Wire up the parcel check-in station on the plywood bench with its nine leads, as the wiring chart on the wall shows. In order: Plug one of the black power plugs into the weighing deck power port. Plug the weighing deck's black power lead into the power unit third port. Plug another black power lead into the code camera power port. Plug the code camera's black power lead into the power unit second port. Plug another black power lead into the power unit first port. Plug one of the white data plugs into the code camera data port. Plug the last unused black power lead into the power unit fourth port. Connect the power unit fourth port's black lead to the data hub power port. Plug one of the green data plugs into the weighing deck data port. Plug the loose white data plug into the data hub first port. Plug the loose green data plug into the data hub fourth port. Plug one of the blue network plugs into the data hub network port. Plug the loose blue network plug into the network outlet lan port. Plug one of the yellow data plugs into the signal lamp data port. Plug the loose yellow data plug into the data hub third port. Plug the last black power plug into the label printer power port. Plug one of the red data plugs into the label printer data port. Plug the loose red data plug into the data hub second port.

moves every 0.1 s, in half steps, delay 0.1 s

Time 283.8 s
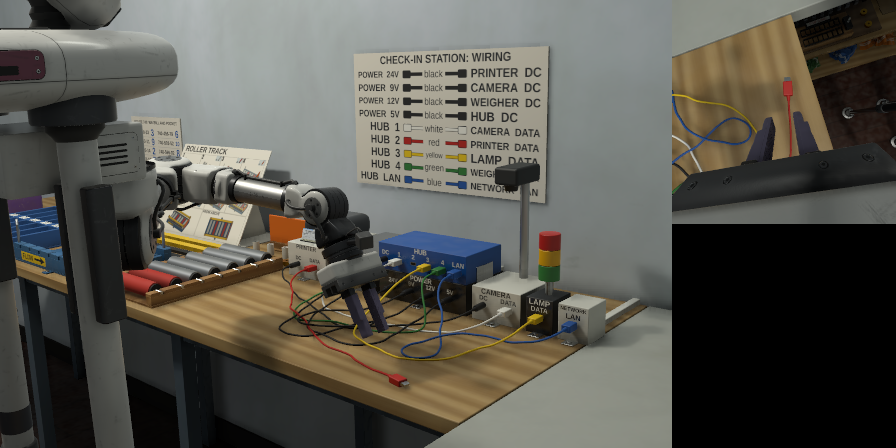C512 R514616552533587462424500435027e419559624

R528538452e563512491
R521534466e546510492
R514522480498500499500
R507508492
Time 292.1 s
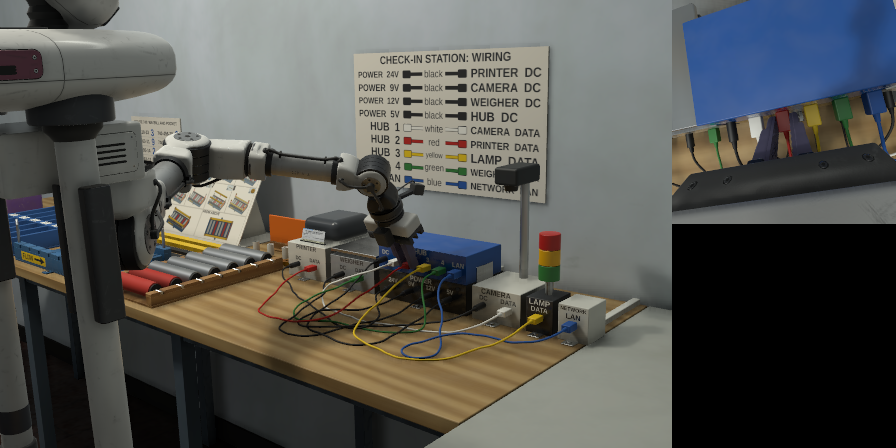C512 R536610640533588535572501431017e427548622

hold
hold
hold
hold
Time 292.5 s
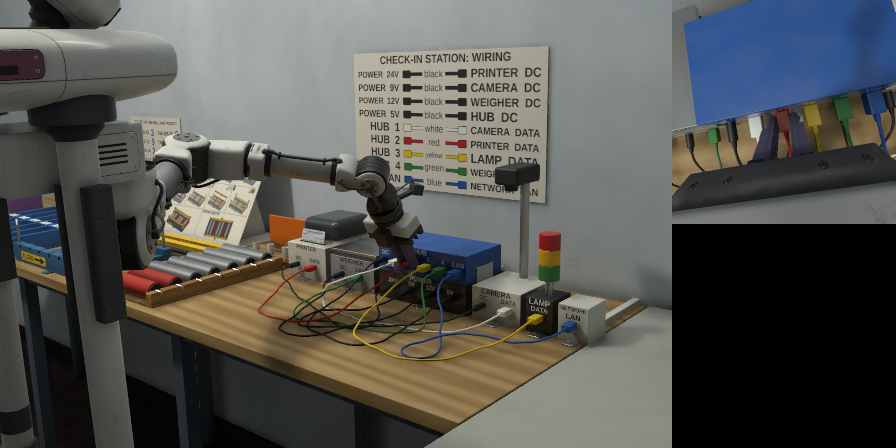C512 R536610640533587536572501431017e426548622

R502500501501500496500
R498500499
hold
hold
R498498499500500503510
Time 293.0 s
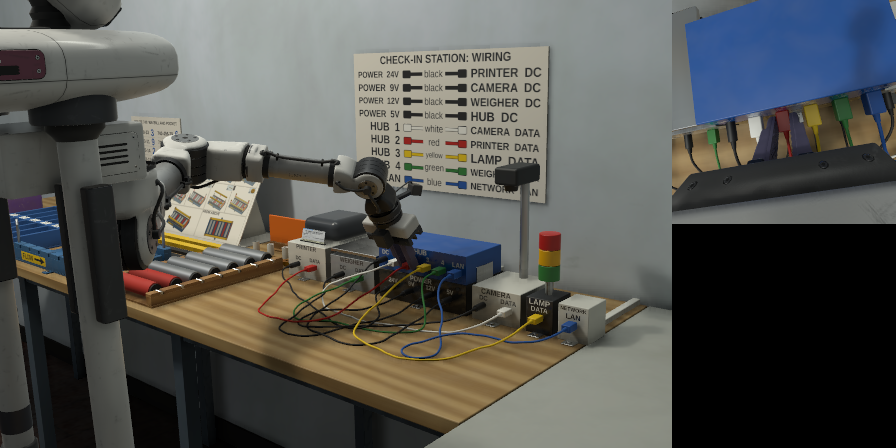C512 R536610640535586536572500431017e425548622

hold
hold
hold
R498498499
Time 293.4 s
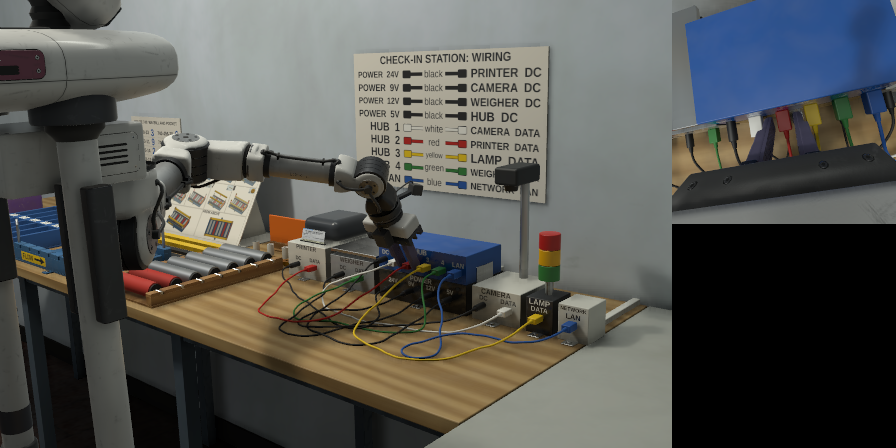C512 R536610640534587536572500431027e426548622

R492482491
R484464481
R477452475501500498500e473466495
R471448470504500495500e467460493
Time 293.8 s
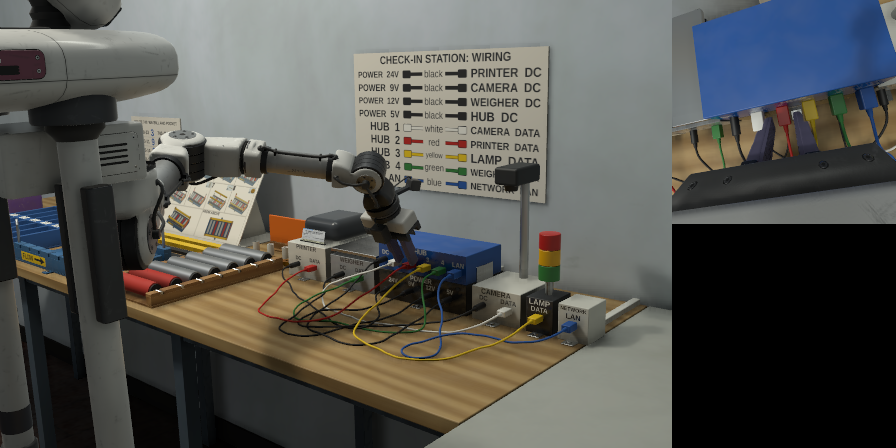C512 R535606638534587537572501431027e424546622

R463444460509500492500e452458491
R455444454513500488500e441466492
R454446450516502485500e436494498
R457450452517502483500e443506499
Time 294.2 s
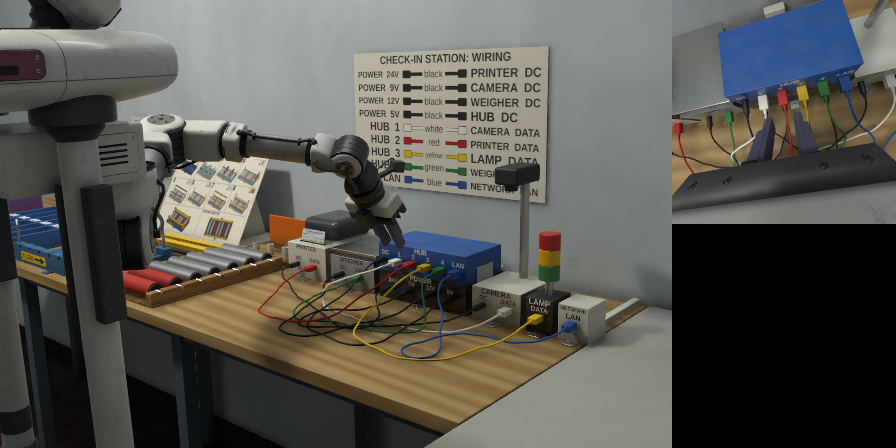C512 R528596631538583541572501431027e414537620

R464462462515500486500
R475472474509500489500
R488486487504500495500
R495496496
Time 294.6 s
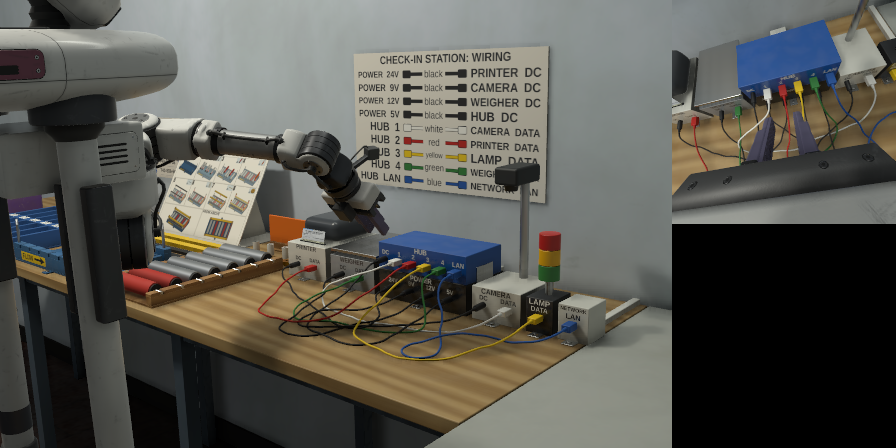C512 R519586622548573550572500430027e404537620

hold
hold
hold
hold
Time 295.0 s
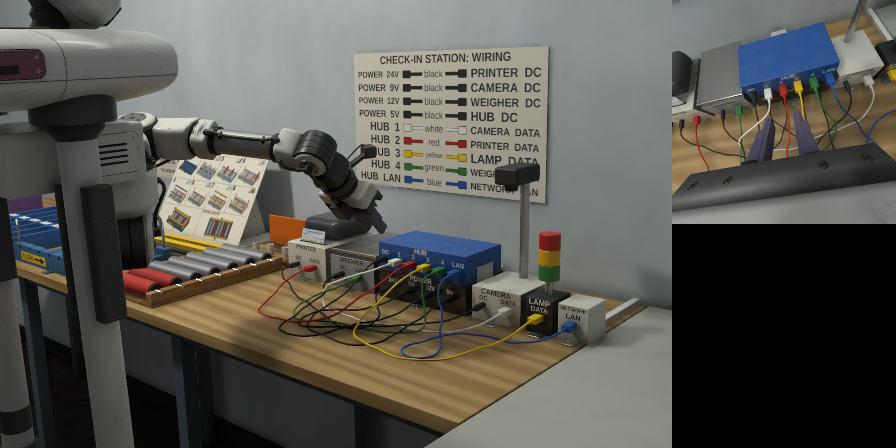C512 R518585621548572550572500431027e404537619

hold
hold
hold
hold
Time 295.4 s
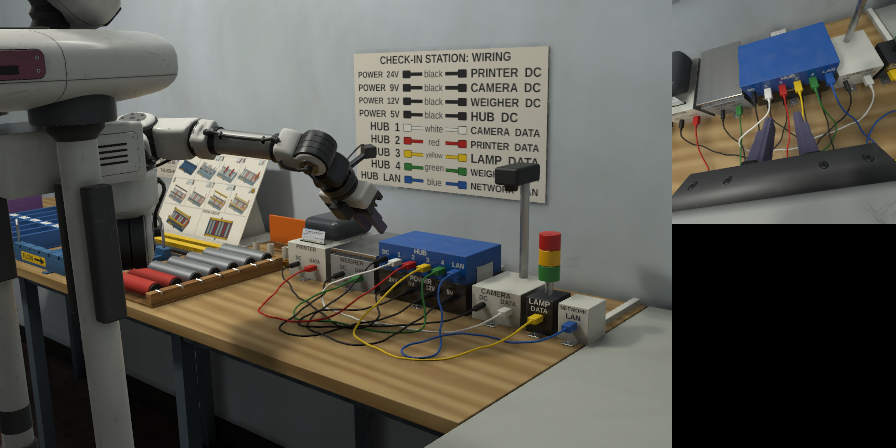C512 R518585621548572550572500431027e404537619

done
